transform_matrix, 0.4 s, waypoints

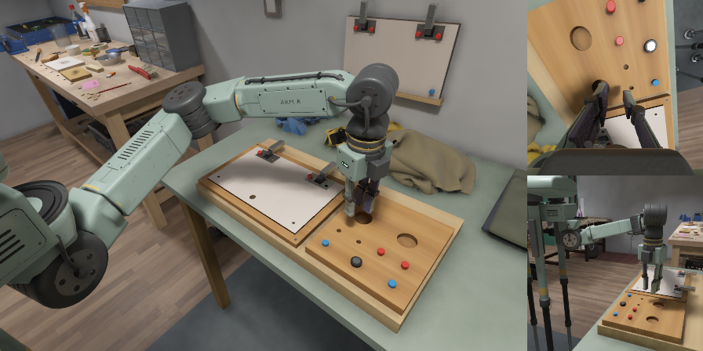R 617 -361 121, 0 1 -100, -84 55 0, 25. Base. Camera 147 -447 571, 66 43 -62, 47 -87 -10
matrix: -0.549 -0.836 0.004 0.617 -0.836 0.549 0.009 -0.361 -0.009 0.001 -1.000 0.121; gripper: 0.025
base: 0.000 0.000 0.000

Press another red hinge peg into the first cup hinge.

matrix: -0.866 -0.500 0.006 0.566 -0.500 0.866 0.004 -0.426 -0.007 0.000 -1.000 0.110
